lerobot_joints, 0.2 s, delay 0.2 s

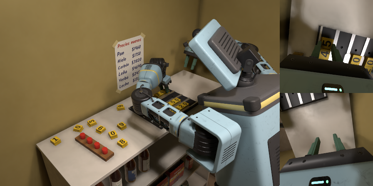R joints 127 34 -94 57 -63 94 -71, 614 -254 114, -5 34 -94, 99 13 0, 44. L joints 112 12 -80 69 -86 81 -25, 583 -22 35, 5 -35 -94, -99 -13 0, 33. Torso joints 443. Base. Camera -335 820 766, 70 -50 -52, -59 -81 -1
{"right_j1.pos": 127.1, "right_j2.pos": 34.4, "right_j3.pos": -93.9, "right_j4.pos": 57.4, "right_j5.pos": -62.9, "right_j6.pos": 94.4, "right_j7.pos": -71.5, "right_grip.pos": 40, "left_j1.pos": 111.9, "left_j2.pos": 11.7, "left_j3.pos": -79.6, "left_j4.pos": 69.4, "left_j5.pos": -85.5, "left_j6.pos": 80.7, "left_j7.pos": -25.0, "left_grip.pos": 30, "t1.pos": 443.0, "forward.pos": 0.0, "left.pos": 0.0, "turn_left.pos": 0.0}

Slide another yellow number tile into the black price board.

{"right_j1.pos": 127.1, "right_j2.pos": 34.3, "right_j3.pos": -93.9, "right_j4.pos": 57.2, "right_j5.pos": -62.9, "right_j6.pos": 94.4, "right_j7.pos": -71.5, "right_grip.pos": 40, "left_j1.pos": 111.3, "left_j2.pos": 16.9, "left_j3.pos": -79.2, "left_j4.pos": 74.1, "left_j5.pos": -85.1, "left_j6.pos": 81.5, "left_j7.pos": -25.4, "left_grip.pos": 22, "t1.pos": 442.9, "forward.pos": 0.0, "left.pos": 0.2, "turn_left.pos": 0.0}
